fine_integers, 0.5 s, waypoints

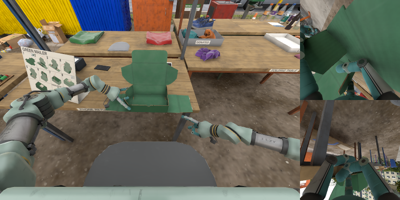R 408 -247 743, 46 51 -72, -41 85 34, 56, tips 0 7 134, -18 -10 95, -73 35 148. L 569 146 805, -2 -74 -67, 2 67 -74, 142, tips 0 -27 116, 94 -52 130, -93 -49 134. Base. Head 0 50. Camera 101 -1 1379, 64 0 -77, 0 -100 0
40826,-24673,74332,-3975,24457,6173,5609,0,650,13403,-1808,-990,9517,-7294,3529,14790,56936,14614,80512,-384,-28648,12690,14210,0,-2705,11575,9384,-5249,13042,-9263,-4939,13413,0,0,0,12,8715

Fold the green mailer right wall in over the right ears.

45911,-23542,72845,-2885,23531,6554,5643,0,616,13457,-1777,-1004,9540,-7316,3553,14778,56808,14534,80029,-454,-28592,12741,12901,0,-2441,11833,9127,-5256,13216,-8917,-5042,13646,-8,-6,-1,21,8714
